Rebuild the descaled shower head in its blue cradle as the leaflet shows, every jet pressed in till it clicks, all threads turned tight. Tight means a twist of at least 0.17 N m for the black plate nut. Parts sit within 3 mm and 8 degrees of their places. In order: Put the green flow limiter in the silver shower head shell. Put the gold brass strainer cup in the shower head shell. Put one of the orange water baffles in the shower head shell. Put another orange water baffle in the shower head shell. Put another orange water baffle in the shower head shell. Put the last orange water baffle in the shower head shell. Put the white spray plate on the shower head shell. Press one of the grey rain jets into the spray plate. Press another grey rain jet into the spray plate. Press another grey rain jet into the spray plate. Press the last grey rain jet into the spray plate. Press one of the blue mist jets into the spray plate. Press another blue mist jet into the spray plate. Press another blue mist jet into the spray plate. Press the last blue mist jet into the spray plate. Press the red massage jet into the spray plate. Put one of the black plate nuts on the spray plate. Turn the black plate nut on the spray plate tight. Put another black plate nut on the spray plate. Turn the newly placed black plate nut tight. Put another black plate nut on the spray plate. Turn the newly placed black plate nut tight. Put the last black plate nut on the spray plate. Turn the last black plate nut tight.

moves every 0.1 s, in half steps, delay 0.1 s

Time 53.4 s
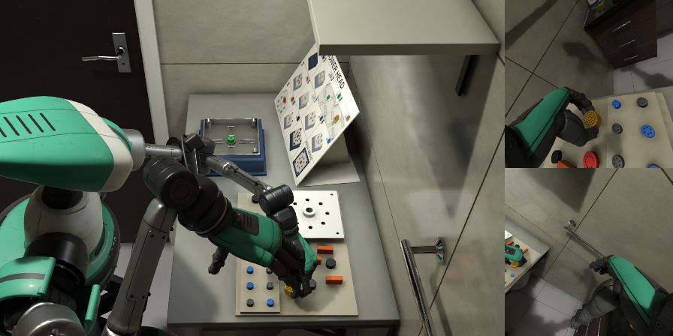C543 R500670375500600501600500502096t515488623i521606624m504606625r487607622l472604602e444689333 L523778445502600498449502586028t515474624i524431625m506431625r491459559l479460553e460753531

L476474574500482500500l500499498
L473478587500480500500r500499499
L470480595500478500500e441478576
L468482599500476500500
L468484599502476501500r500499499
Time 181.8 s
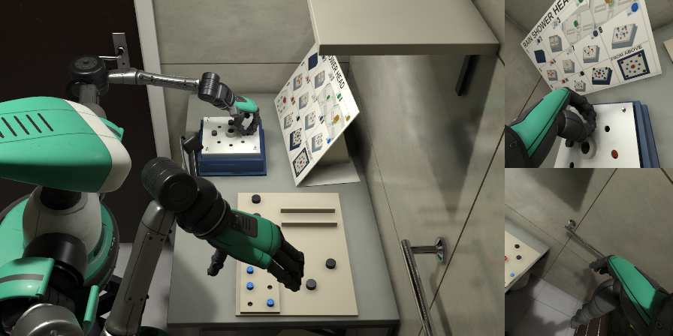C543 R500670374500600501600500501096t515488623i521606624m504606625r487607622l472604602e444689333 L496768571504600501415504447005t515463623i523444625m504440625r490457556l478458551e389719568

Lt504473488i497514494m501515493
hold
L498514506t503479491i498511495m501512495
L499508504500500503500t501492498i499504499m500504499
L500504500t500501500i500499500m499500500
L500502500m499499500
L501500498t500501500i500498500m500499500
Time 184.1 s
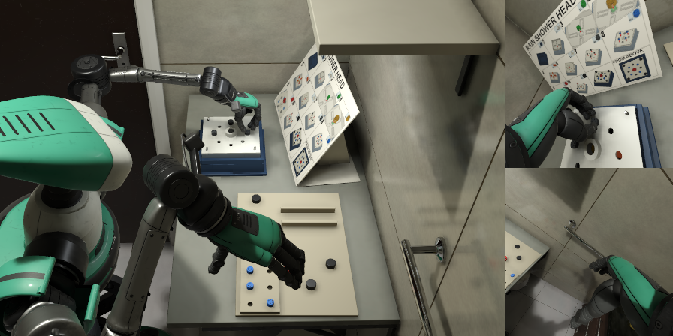C543 R500670375500600501600500501096t515488623i521606624m504606625r487607622l472604602e444688333 L496764572502600501415503447008t515465624i523441625m507442625r490460566l479461559e389719569

Lt500495500i500505500m500505500
Lt500495500i500505500m500505500
L500502500t500495500i500505500m500505500
L499508502t500498499i500502499m500502499
L499512502t500493497i499504498m499504498r500500498l500500499
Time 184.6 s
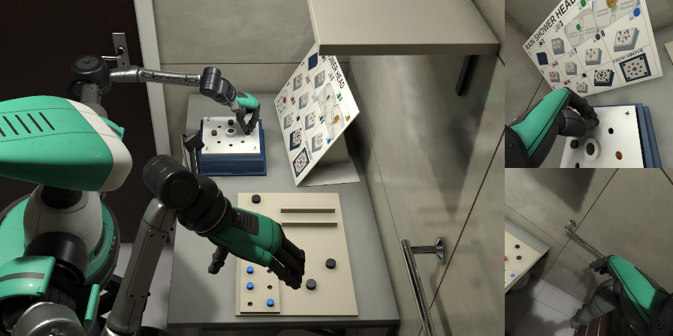C543 R500670375500600501600500501096t515488623i521606624m504606625r487607622l472604602e444688333 L496765572502600501415503447000t515459625i524448626m507449625r490460566l479461559e389719569

L499516502t501489496i499506498m499506497r500500497l501500497
L497522503t501487496
L499526504r500500497l501499497
L499528504r500500497
Ll500500498
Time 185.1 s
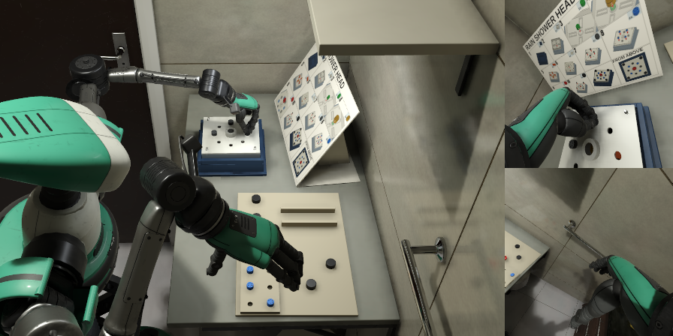C543 R500670374500600501600500501096t515488623i521606624m504606625r487607622l472604602e444688333 L496766572504600502415504448000t515459624i524450625m506451624r490460561l479460555e389719569

Lr500500497l500500498
hold
Lr500499497l500499498
L500526506t501488496r500500498
L499518504t501494497i499499499m500499500r500500501l501500500
L499510502t500505499i500489501m501490501r500502503l500500503
L500502500t500513500i501485501m500484502r500500506l500501503
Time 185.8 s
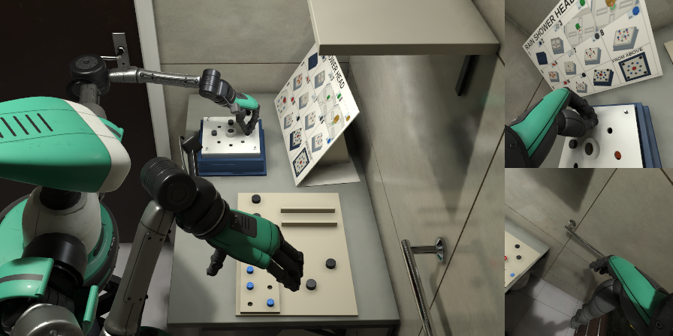C543 R500670375500600501600500501096t515488623i521606624m504606625r487607622l472604602e444689333 L496766572503600502415503447000t515459623i523447625m506449623r490460560l479460554e389719569

L502492501t500515501i502485500m500483502
L501480498t500515501i500491500m500485502l500500502
L500472494t500505501i499497500m500495501r500500502l500500502
L501472477500506500500t500501500m501500500r500500502
L501474459500514500500m500502500l500500502
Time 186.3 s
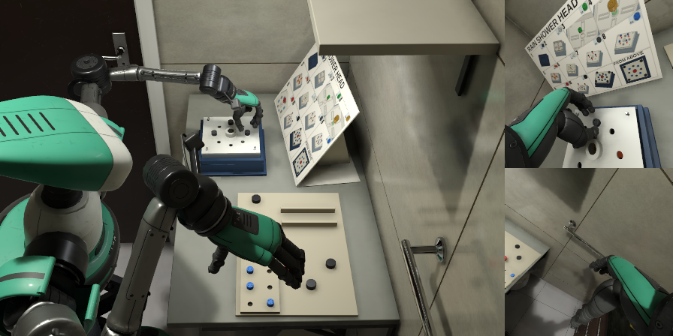C543 R500670375500600501600500502096t515488623i521606624m504606625r487607622l472604602e444688333 L496761570502600501414503449027t515474625i524433625m506432626r490460565l478460557e390719569

L502482436500524500500t500499500
L501490415500530500500m500501500e504506501
L502498402500534500500l501500501e512508502
L503502398497536500500l501501501
L503506398497536500500
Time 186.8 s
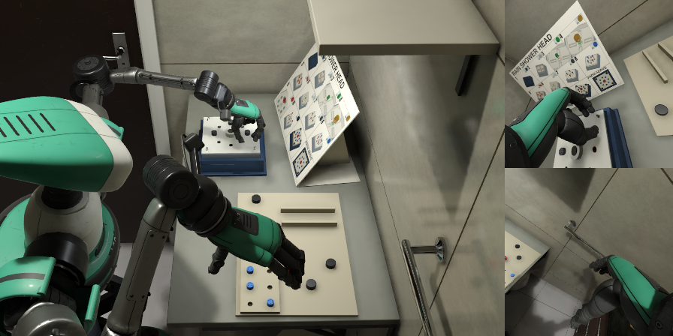C543 R500670375500600501600500501096t515488623i521606624m504606625r487607622l472604602e444689333 L497759547503600501404503474025t515473625i524433625m507433625r490460566l479461559e392720569

L501508396500536500500
L501510396500536500500
L501512396497536500500
L503512398497536500500
L503512398500536500500
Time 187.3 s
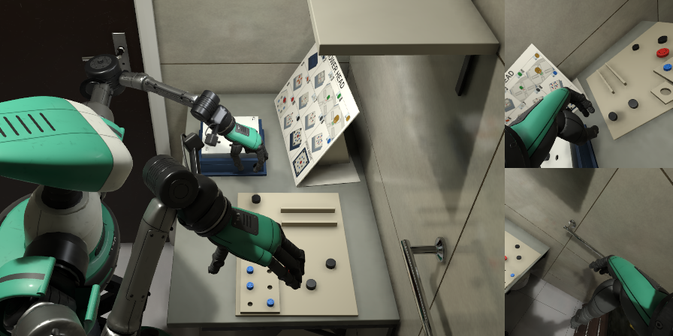C543 R500670375500600501600500501096t515488623i521606624m504606625r487607622l472604602e444689333 L497761520503600500400503507025t515473625i524433625m507434625r490460566l479461560e402720570

L503514395500536500500
L503514395498536499500
L501516396497536500500
L501518396499536502500e576506488
L502520399500536500500
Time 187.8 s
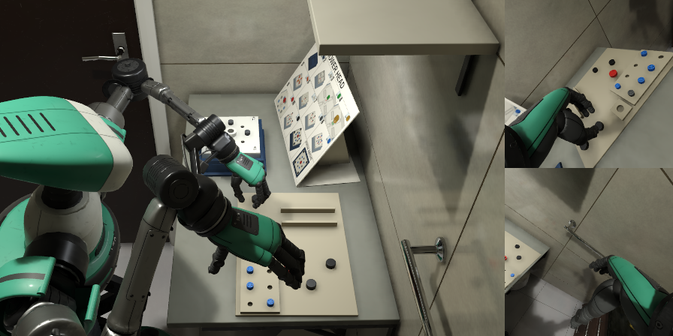C543 R500670375500600500600500501096t515488623i521606624m504606625r487607622l472604602e444688333 L498766492502600499408502539025t515473625i524433625m507434625r490460566l479461560e421722568

L502520405498534499500
L500526416498530499500
L501524428498526499500
L500528448500518500500
L500530466500512500500
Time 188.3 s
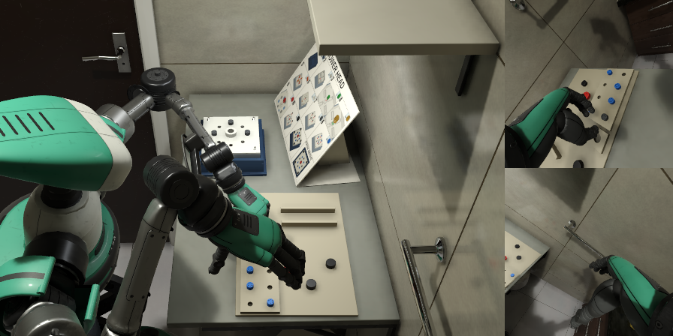C543 R500670375500600501600500501096t515488623i521606624m504606625r487607622l472604602e444688333 L498772471502600499421502562025t515473625i524433625m507434625r490460566l479461560e438726562

L500526484
L501516496e503500500
L499508502
L499504502
hold
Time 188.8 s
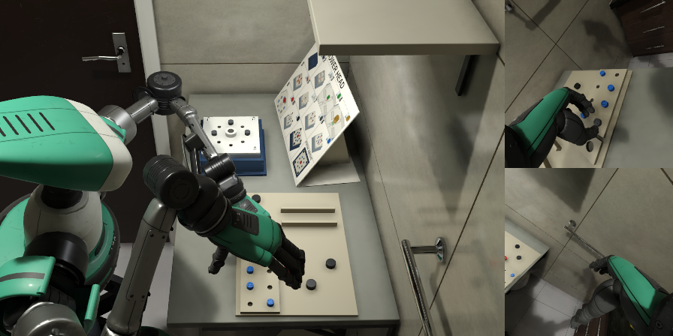C543 R500670375500600501600500501096t515488623i521606624m504606625r487607622l472604602e444688333 L499777469502600498423503563025t515473625i524433625m507434625r490460566l479461560e439727561

hold
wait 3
L500504500
L499510502500502500500
L499516502
L499520502
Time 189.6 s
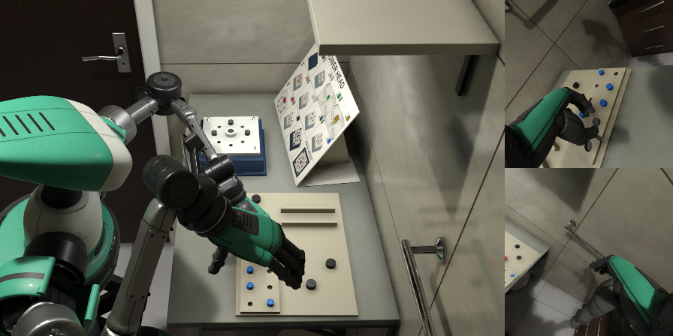C543 R500670375500600501600500502096t515488623i521606624m504606625r487607622l472604602e444688333 L498779469502600498423502564025t515473625i524433625m507434625r490460566l479461560e439727561

L498520499
L498516499
L500508500
L500504500
hold
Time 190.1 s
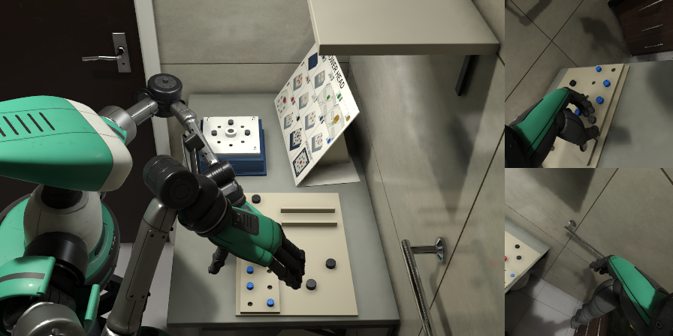C543 R500670375500600501600500501096t515488623i521606624m504606625r487607622l472604602e444688333 L498782469502600498423503564025t515473625i524433625m507434625r490460566l479461560e439729561

L500500500
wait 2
L500498500t500495500i500505500m500505500
L500496500
Lt500495500i500506500m500505500
L500498500500498500500t500495500i500506500m500505500
L500500500500500500500t500495500i500506500m500505500
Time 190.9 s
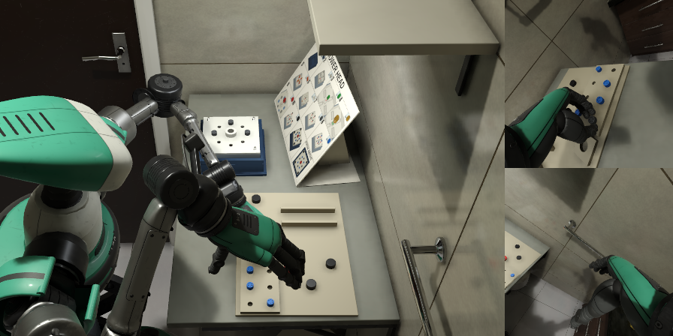C543 R500670375500600501600500501096t515488623i521606624m504606625r487607622l472604602e444688333 L498782469502600498423503564014t515468625i524439626m507439625r490460566l479461560e439729561

Lt500500499i500506500m500503500
Lt500496499i500502499m500502499
L499500502500498500500t501490497i499504498m499504498r500500498l500499498
L499500502500500500500t502484495i498506497m499506497r500500497l500500497
Lm499507497
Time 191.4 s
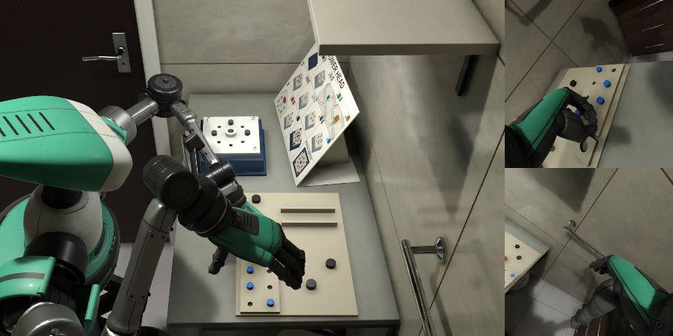C543 R500670375500600501600500501096t515488623i521606624m504606625r487607622l472604602e444688333 L498782469502600498423503564010t515466624i524442626m506441626r490460565l479461558e439729561

L500498500t501485495i499508497r500500497l501500497
L500496500t501488497i499507498r500500497
L500486500t501491497i499506498m500506497l501499498
L499476502t501490497r500500497l500500498
L498462512500496500500l500500498
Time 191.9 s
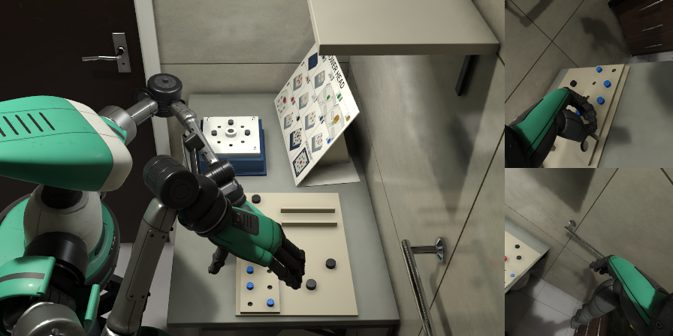C543 R500670375500600501600500502096t515488623i521606624m504606625r487607622l472604602e444688333 L498780469502600498423503564009t515466624i524443626m506441625r491460561l480460555e439728561

L496456523500492500500i499505498m500505498r499500497l500500498
L493456549500486500500
L488462573500480500500
L483466591500474500500r500499499l500499499
L483470601500470500500t501488496
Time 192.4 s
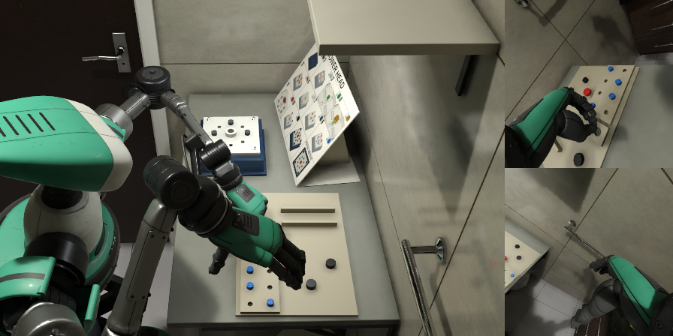C543 R500670375500600501600500502096t515488623i521606624m504606625r487607622l472604602e444688333 L496770481503600498416503554009t515466624i524443625m506441625r490460558l479460552e425723567

L483474604502470501500t501486496i498506498m500506497r500498499l500499499
L483476604500470503500t501485495i498507498m500507497l500499499
L483478604500470500500
L483480606500470500500r500498499e409496499
L483482606502470501500i499508497
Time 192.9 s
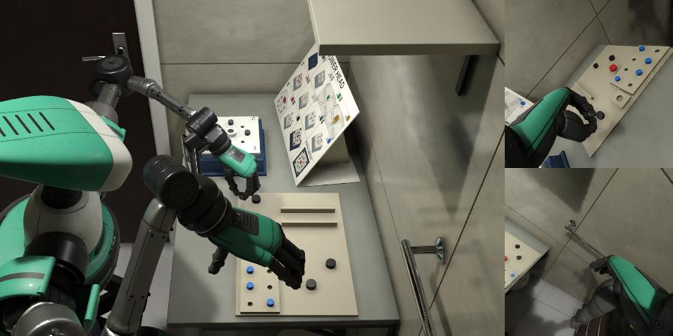C543 R500670375500600501600500502096t515488623i521606624m504606625r487607622l472604602e444689333 L492763509503600499404503528009t515465624i524442626m506441625r490458556l478459551e398720570

L483484606502470501500
L482486605502470501500
L482486605502470501500
L483490604502470501500t500490497i498505498m500506498e452500486
L485494598500472500500e458508488
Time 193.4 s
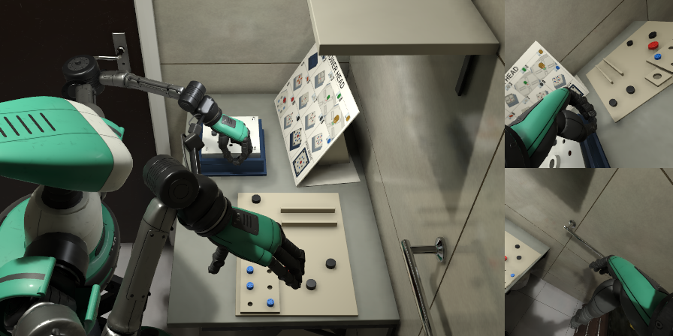C543 R500670375500600501600500502096t515488623i521606624m504606625r487607622l472604602e444689333 L487759538503600500400503501008t515465624i524443625m506441625r490457556l478458551e381719566

L487498586500474500500
L488502576502478501500t501490497
L489514556502484501500
L495520537501490498500
L497522519
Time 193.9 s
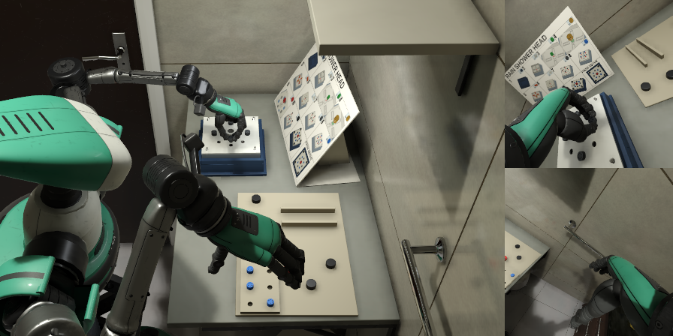C543 R500670375500600501600500501096t515488623i521606624m504606625r487607622l472604602e444688333 L484761557503600500402502481009t515466624i523443625m507441626r490457556l478458551e375719564

L498518506502498501500
L500510500
hold
hold
hold
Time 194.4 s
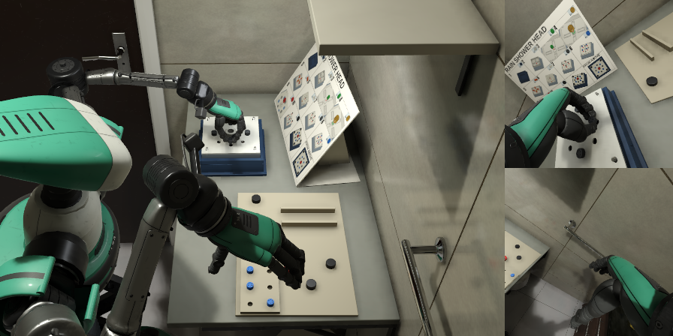C543 R500670375500600501600500502096t515488623i521606624m504606625r487607622l472604602e444688333 L484764559502600500402502480009t515466624i523443625m507441626r490457556l478458551e375719564

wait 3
L500504500t502488496i499506498m499507496
L501508498t502487496
L501508498
L498508499t501487496m500506497
L498506499
L500504500
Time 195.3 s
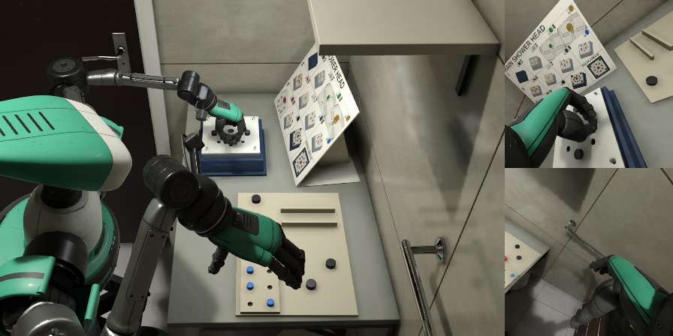C543 R500670375500600501600500502096t515488623i521606624m504606625r487607622l472604602e444688333 L484766559502600501402502480008t516465624i523444625m506441625r490457556l478458551e375718564

L500504500
Lt500486496m500508497
Lt500485495i499506498m500509497
Lt500483494i499507498m500510496
Lt501480492i498508497m499512494
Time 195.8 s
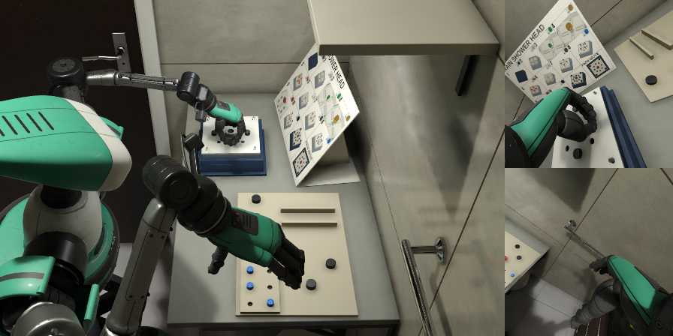C543 R500670375500600501600500502096t515488623i521606624m504606625r487607622l472604602e444688333 L484766558502600501402502480008t515465624i524444625m506440626r490457556l478458551e375718564

L500506500t503474489i497510495m499516492
L499508502t503476490i497510496
L497514503t503475489m500517491
L497520503t504472487i498511495m499519490
L499526504i498511495
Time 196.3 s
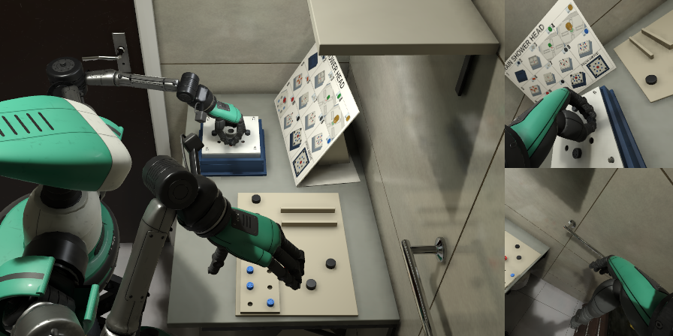C543 R500670375500600501600500501096t515488623i521606624m504606625r487607622l472604602e444688333 L484767558503600501402503480006t515463623i523446624m507439626r490457556l478458551e374718564

L498530506t503474489i498510496
L499532507t504471487i497512495m502516493
L499534507t504469485i497513494m502517492
hold
L499528507t503472486i497512494m501517492
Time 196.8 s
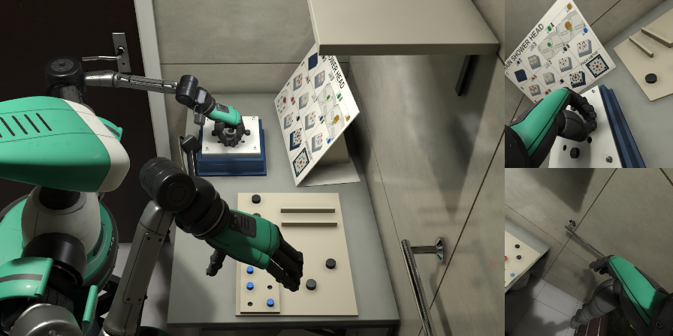C543 R500670374500600501600500502096t515488623i521606624m504606625r487607622l472604602e444688333 L484768558504600501402504480003t516462623i524447624m503440625r490457556l478458551e374718564

L502522507t502478490i497507497m503514494
L500514506t502477490i497507497
Lm500515494
hold
hold
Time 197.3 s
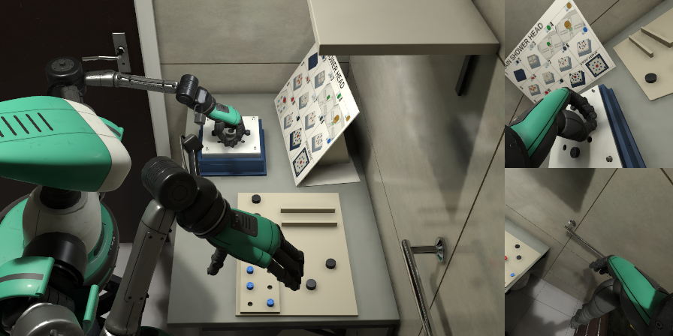C543 R500670375500600501600500501096t515488623i521606624m504606625r487607622l472604602e444688333 L484768558503600501402503480003t517462623i524448623m505439625r490457556l478458551e374718564

L500514506
Lt501480491i498506497m500514494
L500510503t501484494i498504499m500512496
L500506503t500487496i498502500m501510497
L502504501t500490497i499501500m501509497e502508501
L500500500t499496499i499499500m501506498
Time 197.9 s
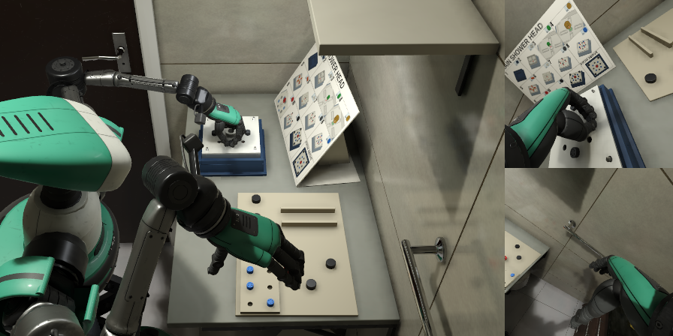C543 R500670375500600501600500501096t515488623i521606624m504606625r487607622l472604602e444688333 L484768558503600501402503480004t516462623i524448624m505438626r490457556l478458551e374718564

Lt500496499m501507498
L500500500r499500501l500500501
Lt500496499i500499500m501507498
Lt500497499r500501501
Lt500498499r500501502l501501502
hold
Lt500497499m500506498
Lr500500501
Lt500498499m500503499
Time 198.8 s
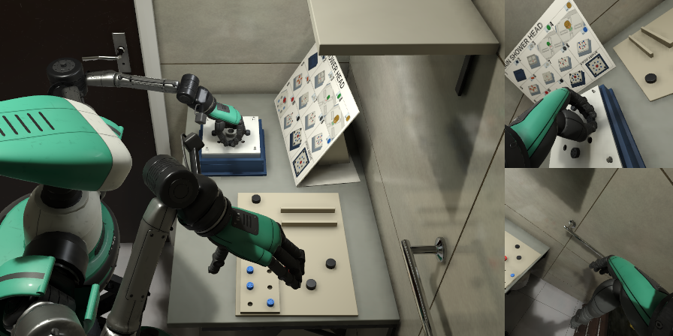C543 R500670375500600501600500502096t515488623i521606624m504606625r487607622l472604602e444688333 L484768558502600501402502480007t516464624i524446624m506438626r490458559l478459553e374719564

L500500500500502500500t500499500m501500500r500500499
Lt500501500i500499500m500499500r500500499
Lt500502500i500498500m500498500
L499500502500498500500t500503500i500497500m500498500
L499500502500500500500t500503500i500496500m500497500
L500494500t500504500i500491500m500496499r500500502l500500502
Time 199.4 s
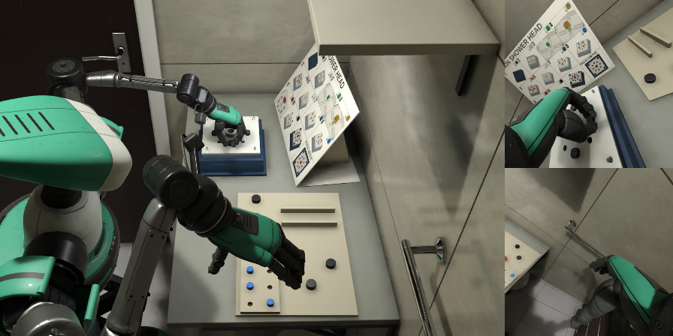C543 R500670375500600501600500501096t515488623i521606624m504606625r487607622l472604602e444688333 L484768558502600501402502480012t516467624i524444624m506436626r490458558l479459553e374719564

L500482500498500499500t499504500i500490501r500502503l500500503
L502476501498498499500i500493501m500500499r500502504l500500503
L504482501i500498501r500502504
L504492501l500500502
L504498501m500501500r500500502
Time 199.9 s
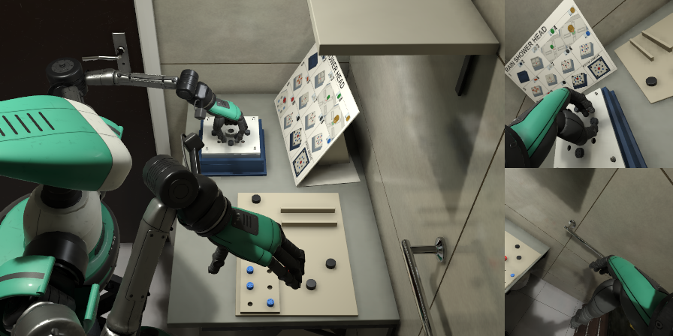C543 R500670375500600501600500501096t515488623i521606624m504606625r487607622l472604602e444688333 L484764558503600500402503480022t515471624i524434625m506434625r490460563l478460557e375719564

Lr500500502
Lt500501501
Lr500499501l501501501
Lt500496500i500506500m500504500l501501502
L499500502500502500500t500494500
L497500503i500506500m500505500
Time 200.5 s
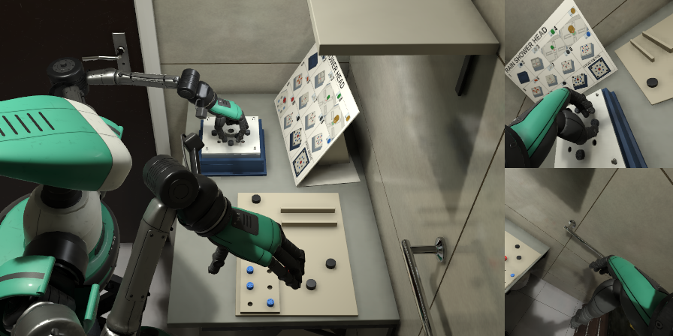C543 R500670375500600501600500501096t515488623i521606624m504606625r487607622l472604602e444688333 L484764559503600500402503480018t515470624i524437626m506436625r490460566l479461559e375719564

L497500503500500500500t500496500i500506500m500505500
Lt500495500i500506500m501505500
Lt500495500i500506500m501505500
L500500500t500495500i500506500m500505500
L500502500t500495500m500505500
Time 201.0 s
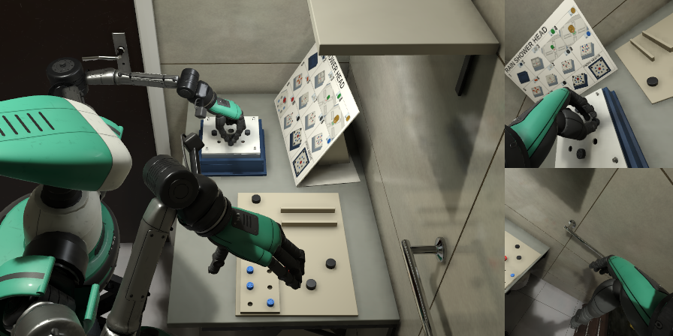C543 R500670375500600501600500501096t515488623i521606624m504606625r487607622l472604602e444688333 L484764559503600500402503480002t515462625i524446626m507444625r490460566l479461560e375719564

L500506500500498500500m500503500
L500510500t500495498i499504498m500503499l500500499
L502514501t501490497i498505498m499504498r500500497l500500497
L502520501i498507498
L500524503t501491497i499505498r500500497
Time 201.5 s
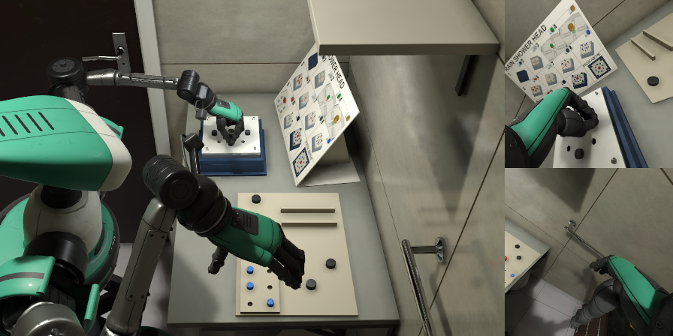C543 R500670375500600501600500502096t515488623i521606624m504606625r487607622l472604602e444688333 L484765559503600500402503479000t515459625i524451625m506449624r490460564l479460558e375718564

L502526504t501490496i499506498m500502499r500500497l501499498
Lt501489496m500503499l501499498
L500526506t502487495i498504498r500500497l501499498
Lr500500497l500500498
hold
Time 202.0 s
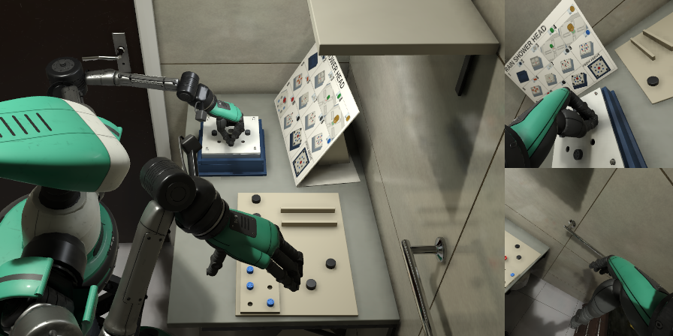C543 R500670374500600501600500502096t515488623i521606624m504606625r487607622l472604602e444688333 L484766559504600501402504480000t515459624i524452625m506450623r490460560l479459555e375718564

Lr500499497l500500498
L500520506t501490497i499503499m500501500r500499499
L500514503t501499499i501495501m500494502r500500502l500500502
L502506501t501510500i500486501m501486502r500501504l501501506
L500498500t500514500i501485500m501484502r500501507l500501505
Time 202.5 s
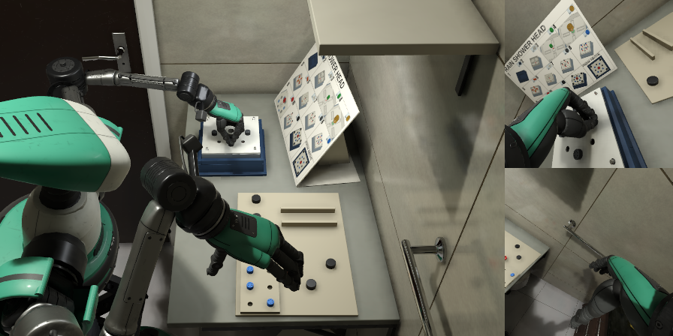C543 R500670375500600501600500501096t515488623i521606624m504606625r487607622l472604602e444688333 L484766559503600500402503479000t515459624i524450625m506449623r490459559l479460554e375718564

L500488500t500516501i501483500m501484502l500501504
L498478499i500492500r499499503
L502470488501502498500t500503500i499497500m500498500r500500502
L509470471500506500500t500499500r500500501e513508506
L517478449500510500500m500502500
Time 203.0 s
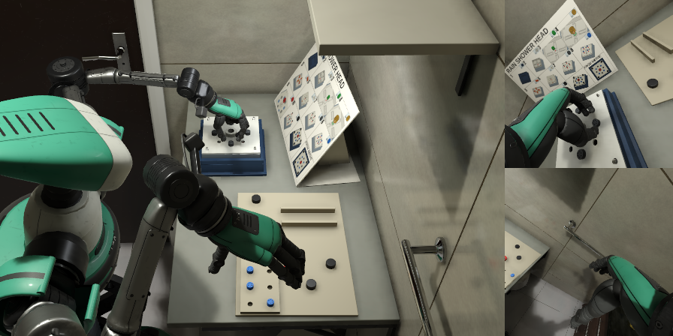C543 R500670375500600501600500501096t515488623i521606624m504606625r487607622l472604602e444688333 L485761557503600501402503481027t515474624i524433625m507432625r490460566l478461559e376719565

L522488427500512500500
L527496410500516500500
L529502401500518500500
L530506397500518500500
L530508397500518500500
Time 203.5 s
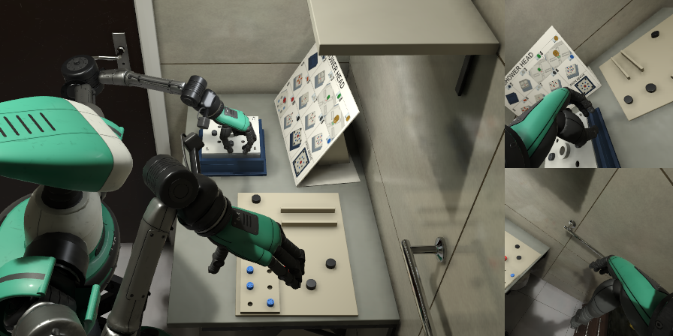C543 R500670375500600501600500501096t515488623i521606624m504606625r487607622l472604602e444689333 L491759535503600500400503494024t515473624i524433625m507434625r490460566l479461559e390719569

L530510397500518500500
L530512397498518499500
L528514395498518499500
L528514395500518500500
L530516397500518500500e602512484
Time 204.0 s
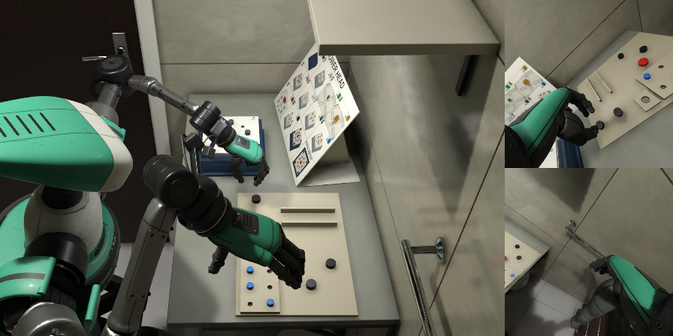C543 R500670375500600500600500501096t515488623i521606624m504606625r487607622l472604602e444689333 L499762508503600500401503511024t515473624i524433625m507434625r490460566l479461559e415721569

L531518398498518499500e599508476
L530520400498518499500
L526522401500516500500
L522524412500516500500
L522524424498514499500
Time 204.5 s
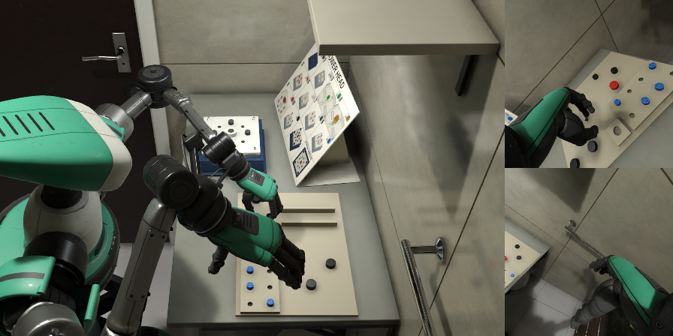C543 R500670375500600501600500501096t515488623i521606624m504606625r487607622l472604602e444688333 L507768481502600500404502526024t515473624i524433625m507434625r490460566l479461559e440725560

L518528442498510499500
L511530459498506499500
L504528477500504500500e518506489
L501522493500502500500
L501514498
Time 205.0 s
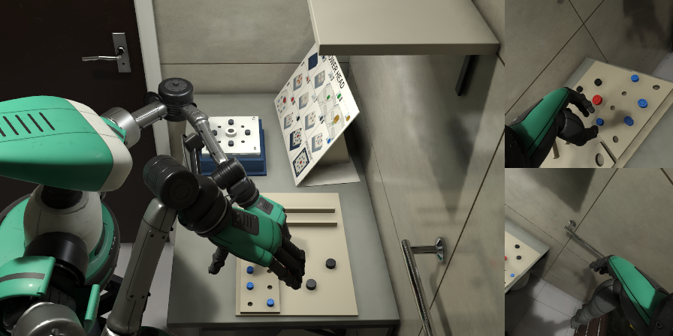C543 R500670375500600501600500501096t515488623i521606624m504606625r487607622l472604602e444689333 L510775469502600499406502533024t515473624i524433625m507434625r490460566l479461559e448728555

hold
hold
hold
hold
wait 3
L497506500
